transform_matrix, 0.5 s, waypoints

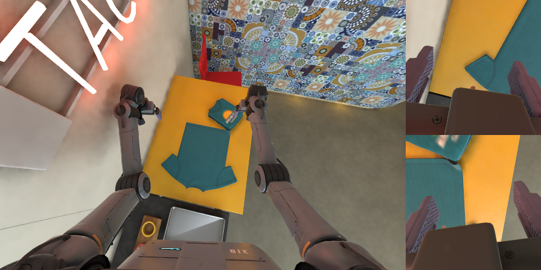R 601 -225 1049, 0 0 -100, 0 -100 0, 94. L 545 289 1102, 0 0 -100, 0 -100 0, 94. Base. Camera 212 1 1827, 31 1 -95, 3 -100 0
right matrix: 1.000 0.000 0.000 0.601 0.000 -1.000 -0.001 -0.225 0.000 0.001 -1.000 1.049; gripper: 0.094
left matrix: 1.000 0.000 0.001 0.545 0.000 -1.000 -0.001 0.289 0.001 0.001 -1.000 1.102; gripper: 0.094
base: 0.000 0.000 0.000

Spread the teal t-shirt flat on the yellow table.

right matrix: 1.000 0.001 0.000 0.601 0.001 -1.000 0.000 -0.224 0.000 0.000 -1.000 1.049
left matrix: 1.000 0.000 0.000 0.545 0.000 -1.000 0.000 0.289 0.000 0.000 -1.000 1.102
base: 0.001 -0.006 0.024
